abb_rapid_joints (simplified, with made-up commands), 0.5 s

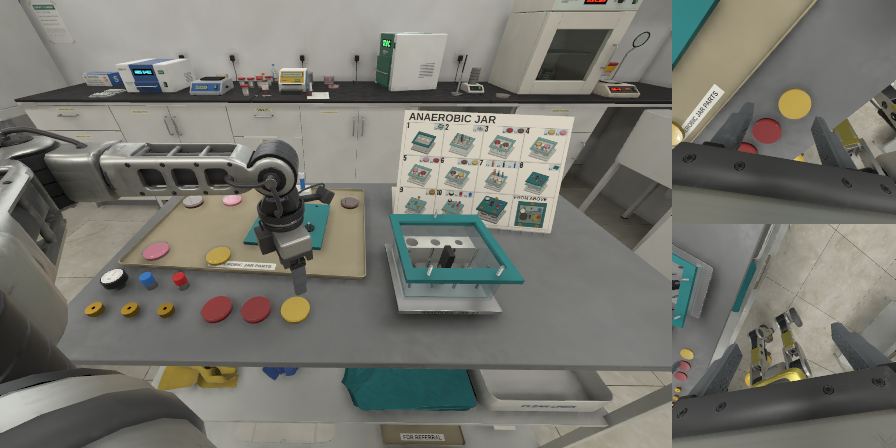R joints 140 57 -100 108 -53 111 -107, 330 -250 360, 0 0 -100, -29 -96 0, 110. L joints 84 71 -88 127 -94 88 24, 345 271 90, 0 0 -100, -53 -85 0, 72. Torso joints 415. Base. Camera 115 43 451, 68 39 -62, 50 -86 0
T_ROB_R: MoveAbsJ [140.0,56.7,-100.3,108.2,-53.1,110.9,-107.0], v10, fine, tool0;
T_ROB_R: g_MoveTo 110.0;
T_ROB_L: MoveAbsJ [84.0,71.1,-87.7,126.6,-93.7,88.3,23.8], v10, fine, tool0;
T_ROB_L: g_MoveTo 71.6;
Set_torso [415.3];
Set_base [0.0,0.0,0.0];

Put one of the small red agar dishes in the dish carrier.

T_ROB_R: MoveAbsJ [140.1,56.7,-100.3,108.2,-53.2,110.9,-107.0], v10, fine, tool0;
T_ROB_L: MoveAbsJ [77.1,87.9,-91.5,134.3,-100.7,80.1,1.8], v200, fine, tool0;
